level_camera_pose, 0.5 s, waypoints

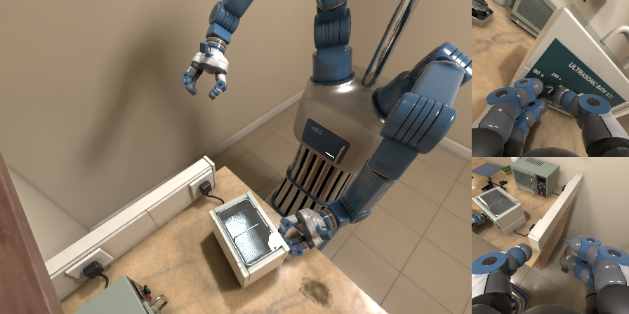R -97 422 597, -29 60 -75, -93 -1 36, 45, tips 0 -35 116, 15 33 117, -15 33 117. L 141 669 244, -92 19 -34, -37 -67 64, 9, tips 0 16 115, 15 -18 118, -15 -14 117. Camera 729, 0 78 63, 100 0 0
R476606399471560425407499536045t500500500i500500500m500500500 L535667311408519466463433564009t500500500i500500500m500500500

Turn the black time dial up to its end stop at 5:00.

L535667311408519466463433564001t500496499i500507498m500503499
